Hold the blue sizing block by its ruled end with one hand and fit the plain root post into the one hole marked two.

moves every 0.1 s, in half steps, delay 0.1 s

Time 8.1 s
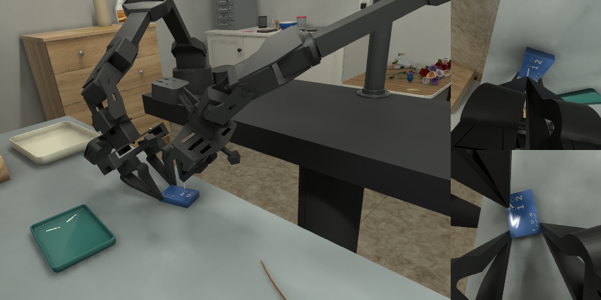C525 R468581381547585475452500412039 L475573379446580526463506407000

L487440501502500511500
L492444498
L496444493502498511500
L501444486
L503446482501498509500
L502450480
L502468483501498506500
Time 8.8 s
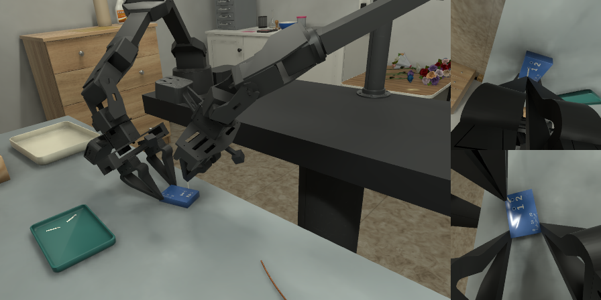C525 R468581381547585475452500412039 L477572378447580526463506407000

L500484488500498504500
L496484493
hold
L494478497
hold
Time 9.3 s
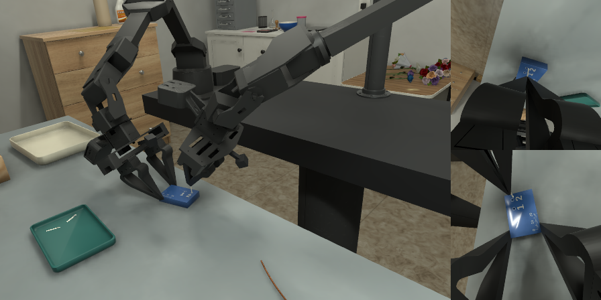C525 R468581381547585475452500412039 L478574377447581526464506407000

hold
L492478502501504506500
L490480506
L491486505502502503500
L492492502
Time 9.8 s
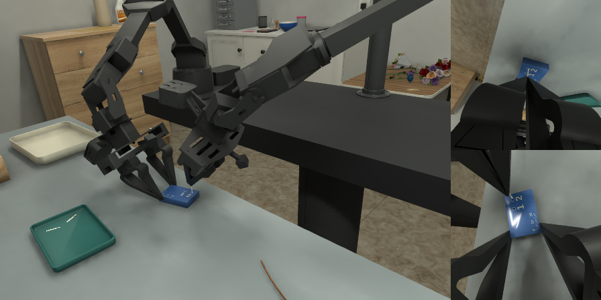C525 R468581381547585475452500412039 L479574377447580527463507407000

L491490501
L491492501
L490492503
L491492505502500503500
L490492503500500504500
L490494503498502504500
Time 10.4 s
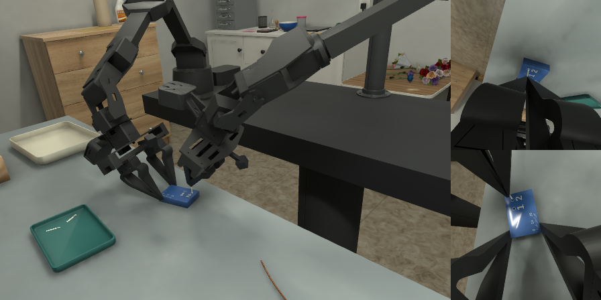C525 R468581381547585475452500412039 L478574378447580528463508407000

L490494503499502503500
L491494505502500503500
L490488503500500504500
hold
L492482502499502505500
L493484504499500503500
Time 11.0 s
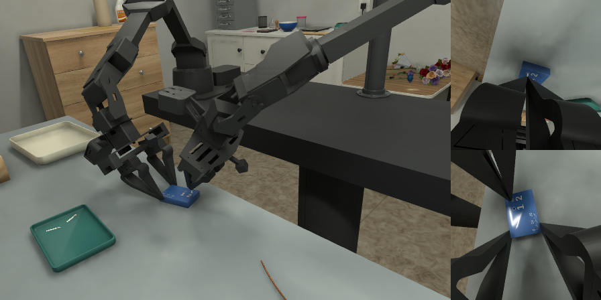C525 R468581381547585475452500412039 L478576378447580527463507407000

L495484503
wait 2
L493486504499502503500
L493488504
L496494505499504503500
L498498504
L499498505
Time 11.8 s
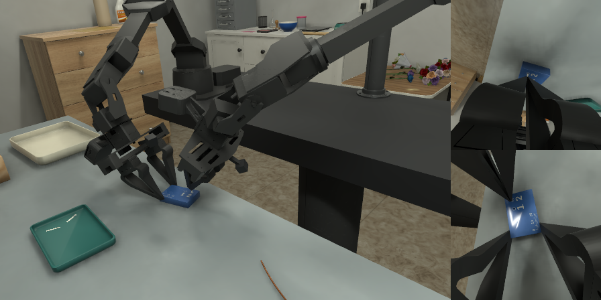C525 R468581381547585475452500412039 L478576378448581527462507408000

hold
R498478489
hold
L499496505500500500520
L495482503500500504500
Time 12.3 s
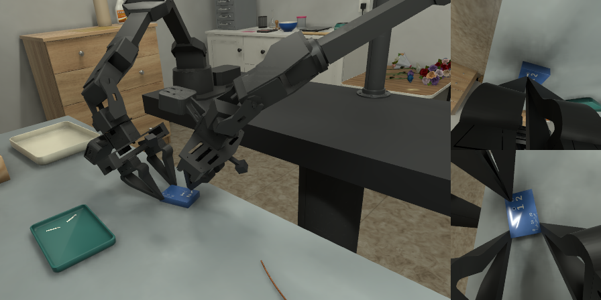C525 R468581381547585475452500412039 L478576378447580528462507408000

L490468503501500506500
L489460504
L489460504501500509500
hold
hold
L489460504
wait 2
R498474489493500500526 L489452504
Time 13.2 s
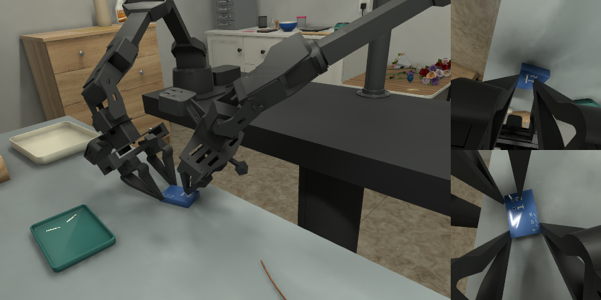C525 R468581381547585475452500412039 L478577378447580527462507408021

R497470488 L486442504501500509500
L488430503
R496468489 L488418503
R491456489491502501500 L493404500
R486442487 L497400495502498511500
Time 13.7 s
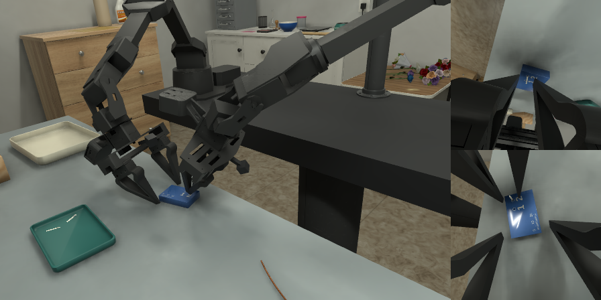C525 R469581381547585475453501412065 L479574378448581527462507408021

R481424490489502502500 L504402491
R477406492 L509406488
R473392493 L513404483
R472386495489502502500 L515402482
R471386498 L515406482
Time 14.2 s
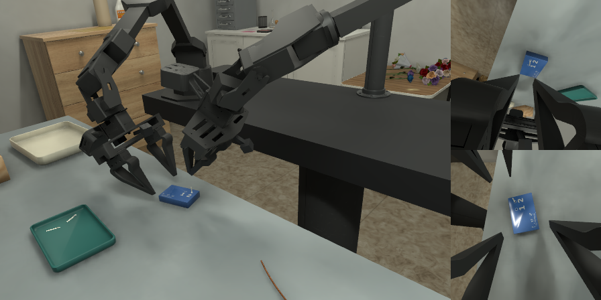C525 R466573382547585475453501412065 L482564376448581528462507408021

R468388497488502503500 L513414483
R472398495 L510426485
R477412492 L507436489
R485426490
hold
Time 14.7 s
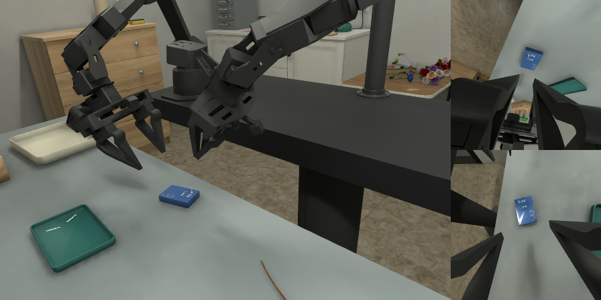C525 R463564384547585475453500412065 L485558375448581528462507408021

hold
hold
R492446486
hold
hold
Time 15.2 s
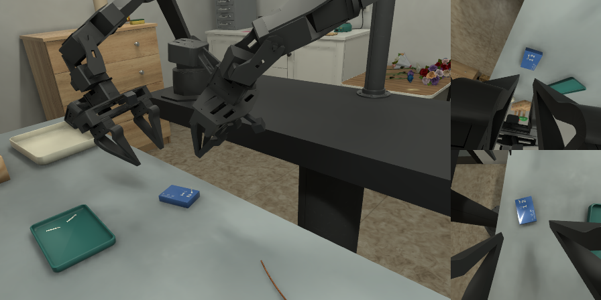C525 R463563384547585475453500412065 L485558375448581528462507408021

hold
hold
hold
hold
hold
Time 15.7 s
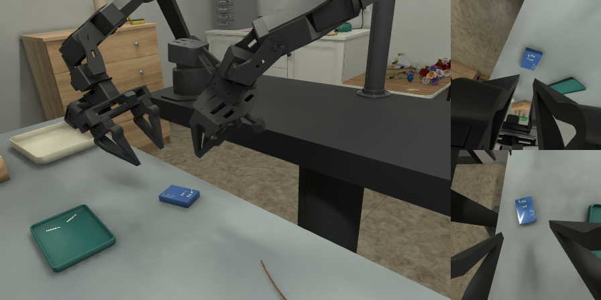C525 R463563384547585475453500412065 L485558374448581528462507408021

done
